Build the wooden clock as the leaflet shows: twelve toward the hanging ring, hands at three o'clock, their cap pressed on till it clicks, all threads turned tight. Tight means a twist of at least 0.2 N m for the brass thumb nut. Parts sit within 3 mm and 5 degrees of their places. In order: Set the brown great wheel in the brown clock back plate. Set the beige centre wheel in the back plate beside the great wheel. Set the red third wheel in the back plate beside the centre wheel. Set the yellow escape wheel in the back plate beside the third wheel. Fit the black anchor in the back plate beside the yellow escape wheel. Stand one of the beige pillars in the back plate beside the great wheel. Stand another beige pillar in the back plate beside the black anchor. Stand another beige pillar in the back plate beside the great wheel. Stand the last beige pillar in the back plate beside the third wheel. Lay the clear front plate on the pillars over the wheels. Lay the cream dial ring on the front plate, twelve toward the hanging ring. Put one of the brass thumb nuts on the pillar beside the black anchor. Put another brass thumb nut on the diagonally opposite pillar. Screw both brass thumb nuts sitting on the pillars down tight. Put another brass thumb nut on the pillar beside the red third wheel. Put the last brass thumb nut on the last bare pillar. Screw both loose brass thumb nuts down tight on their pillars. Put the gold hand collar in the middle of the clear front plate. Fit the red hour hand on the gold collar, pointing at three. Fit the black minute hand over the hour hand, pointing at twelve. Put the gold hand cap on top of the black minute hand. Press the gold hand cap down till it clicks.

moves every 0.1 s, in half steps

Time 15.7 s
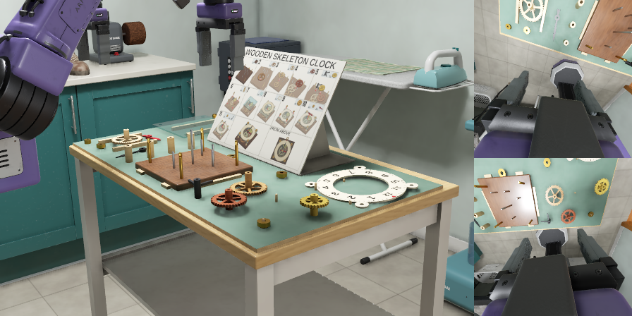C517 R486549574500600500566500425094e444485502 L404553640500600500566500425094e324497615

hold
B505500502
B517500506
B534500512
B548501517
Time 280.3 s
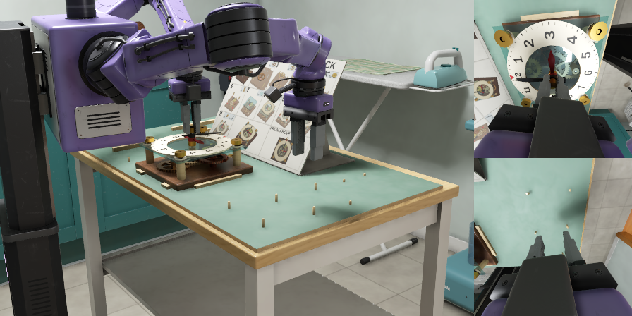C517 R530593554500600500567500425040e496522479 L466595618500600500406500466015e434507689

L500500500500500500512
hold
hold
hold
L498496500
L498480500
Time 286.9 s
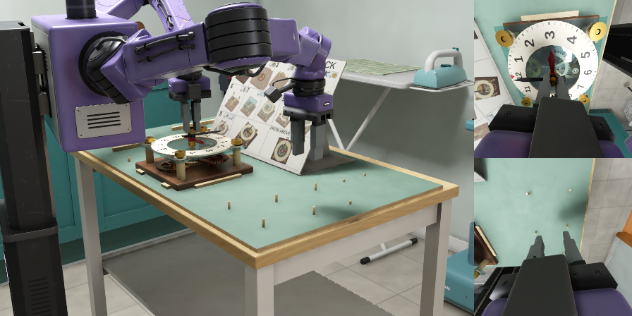C517 R530593554500600500567500425040e496522479 L466595618500600500406500466015e434507689

L500500500500500500515
hold
hold
hold
L498494500
L500480500
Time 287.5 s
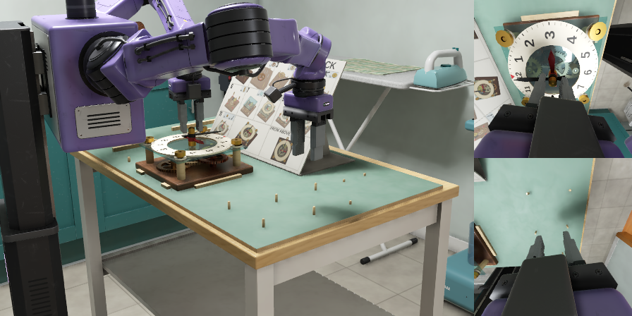C517 R530593554500600500567500425040e496523479 L465594618500600500406500466030e434507689

L500460500
L500436500
L497420513500500500507e455472511
L490416544e428484534
L483428580500500500505e403504557
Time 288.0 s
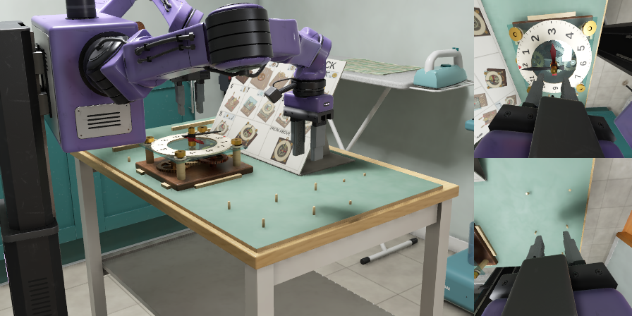C517 R530593554500600500567500425040e496523479 L465583619500600500406500466037e428503690

L476454611e384528572
L470478629500500502504e376548575
L469496635e373564570
L467504636502500501503e371576562
L469506635
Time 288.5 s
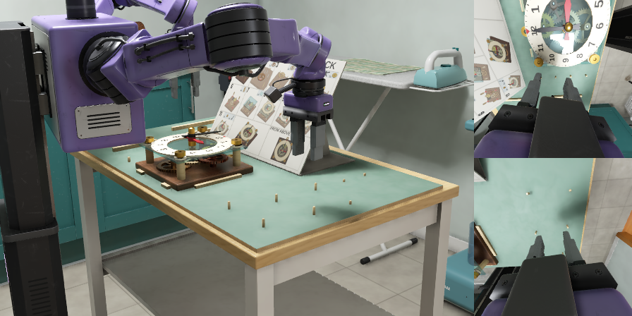C517 R530593554500600500567500425040e496523479 L461578642500600499406500466047e405511704

L468506631502500501503
L471506624
L475508607
L483510580
L488512552
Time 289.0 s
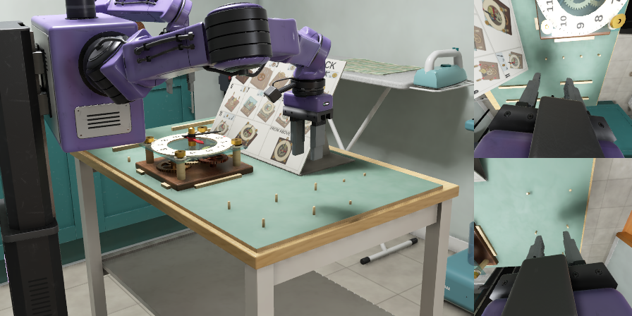C517 R530593554500600500567500425040e496523479 L455579665500600499406500466050e384526709

hold
L497506513
hold
hold
hold
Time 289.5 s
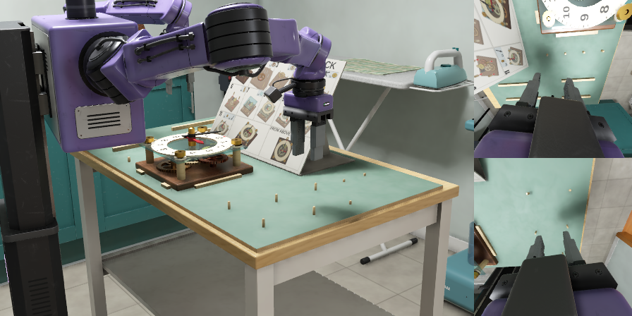C517 R530593554500600500567500425040e496523479 L455580668500600500406500466050e382528709

hold
hold
hold
hold
hold
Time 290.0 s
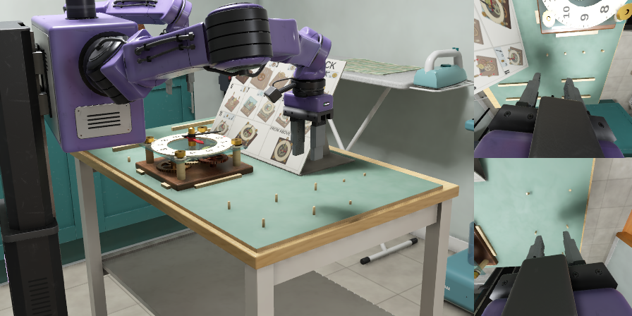C517 R530593554500600500567500425040e496523479 L455580668500600500406500466050e382528709

done
